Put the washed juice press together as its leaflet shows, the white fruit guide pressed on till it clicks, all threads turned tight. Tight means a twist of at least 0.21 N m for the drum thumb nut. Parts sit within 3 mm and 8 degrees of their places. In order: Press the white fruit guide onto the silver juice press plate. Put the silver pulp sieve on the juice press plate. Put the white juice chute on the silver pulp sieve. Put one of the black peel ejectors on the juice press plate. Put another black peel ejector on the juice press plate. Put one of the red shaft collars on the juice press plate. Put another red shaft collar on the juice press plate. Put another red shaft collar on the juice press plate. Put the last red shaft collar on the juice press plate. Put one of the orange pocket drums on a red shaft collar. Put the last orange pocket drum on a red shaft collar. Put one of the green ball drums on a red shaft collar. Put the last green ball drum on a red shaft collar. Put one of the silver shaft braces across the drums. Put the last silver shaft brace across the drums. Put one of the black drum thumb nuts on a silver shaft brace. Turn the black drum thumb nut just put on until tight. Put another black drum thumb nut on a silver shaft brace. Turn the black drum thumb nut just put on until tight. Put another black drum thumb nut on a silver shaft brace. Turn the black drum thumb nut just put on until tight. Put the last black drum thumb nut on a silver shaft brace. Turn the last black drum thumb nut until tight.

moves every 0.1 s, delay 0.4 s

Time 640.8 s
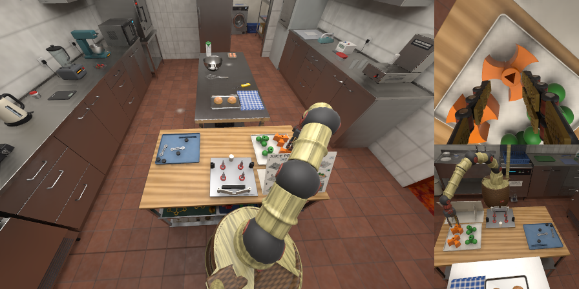C552 R640715414500600500427500432049e592588340

R499506498
R499507499
R500509499
R500510499
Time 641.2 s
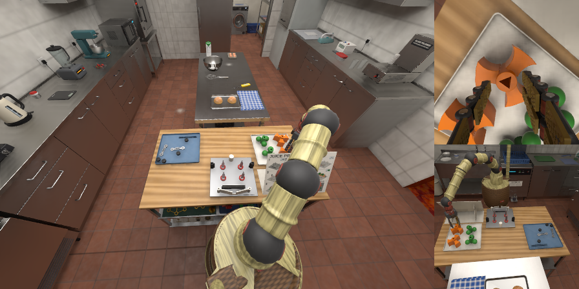C552 R639720413499600500426499432049e592590340

R500507498
hold
hold
hold
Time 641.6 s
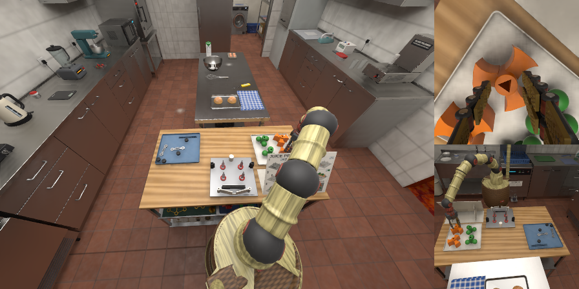C552 R639724413499600499426499432049e593592341

hold
R499498499500500500460
R499498499500500500460
R499498499500500500460
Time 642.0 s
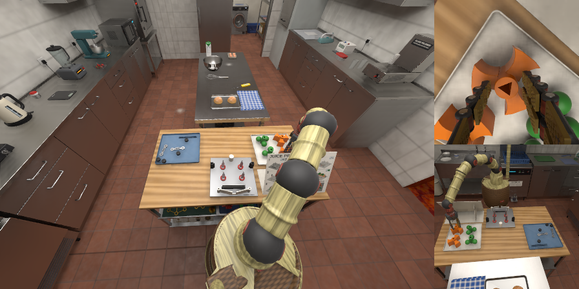C552 R639725413499600500426499432049e593593341

hold
hold
R500498498501500500460
R500498498501500500461
hold
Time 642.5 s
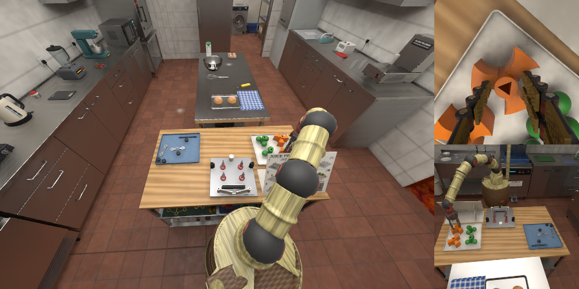C552 R639725413499600499426499432048e593594341

hold
R499498499
R499496499
R499486499
